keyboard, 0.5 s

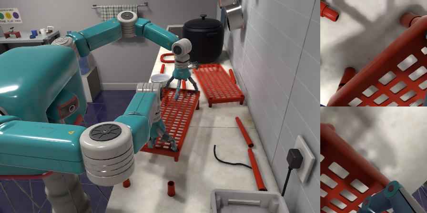R -52 550 618, -1 100 1, -95 -1 30, 126, tips 0 -75 118, -17 0 79, 0 76 121, -100 0 104. L 73 546 1017, -1 100 1, 95 1 -30, 126, tips 0 75 121, 97 0 107, 0 -76 121, -98 0 107. Base. Camera 637, -3 53 85, 100 6 0

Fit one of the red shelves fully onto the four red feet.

R> a1 f3 s1 x3 L> d1 f4 l1 x4
